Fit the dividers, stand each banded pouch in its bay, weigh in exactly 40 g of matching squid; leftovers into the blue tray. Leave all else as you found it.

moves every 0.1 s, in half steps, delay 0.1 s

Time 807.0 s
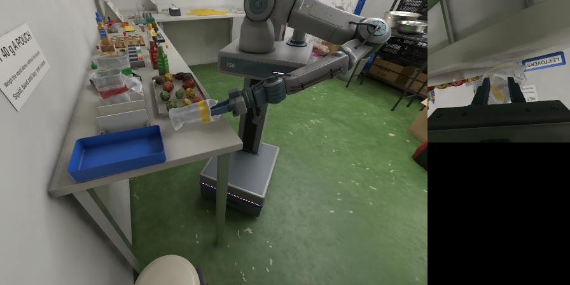C541 R497593397406534498497487401033e629542426

R536488501500500500490
R548482503500500500490
R551480502500500500489
R549482501
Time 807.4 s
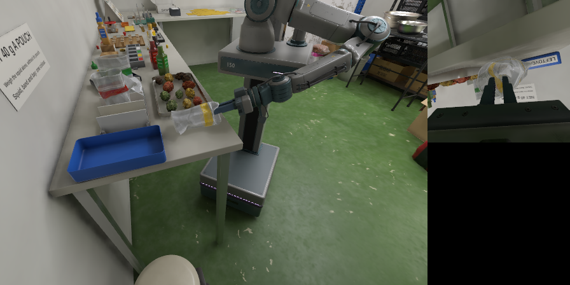C541 R503592397406534498497487401013e633541433

R542484501
R525490501
hold
hold
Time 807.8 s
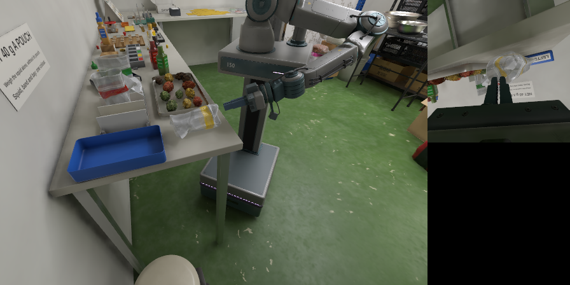C541 R511588397406534498498487401004e636539443

hold
hold
hold
hold
